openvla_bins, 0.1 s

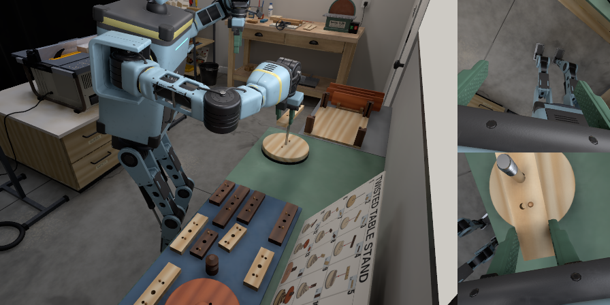R 211 -126 1077, 11 67 74, 85 32 -42, 38. L 40 -465 1260, -2 82 57, -13 56 -82, 110. Base. Camera 687, 3 -82 -57

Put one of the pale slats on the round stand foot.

128 141 137 128 128 128 0 128 128 128 128 128 128 255 128 128 128
